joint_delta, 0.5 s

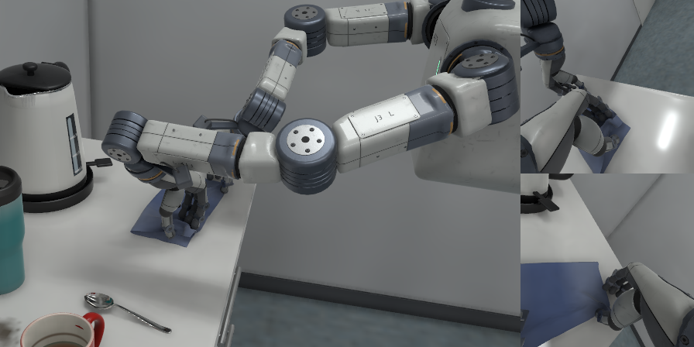R joints 80 -1 -104 80 -123 104 -41, 446 7 18, 1 -1 -100, 57 -82 2, 35, tips 15 22 124, 21 72 125, 4 72 125, -12 72 121, -28 74 109. L joints 66 26 -59 41 96 -101 -113, 479 179 19, 0 -1 -100, 58 82 -1, 34, tips 15 -22 124, 21 -71 125, 4 -71 125, -13 -72 122, -28 -74 109. Torso joints 644. Camera 310 1036 628, 5 -87 -49, -99 -12 11

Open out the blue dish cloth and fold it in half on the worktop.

R509518504533495494508499t500501500i500500500m500500501r500500500l500500500 L507496511476514481498499t500500500i500500500m500500500r500500500l500500500
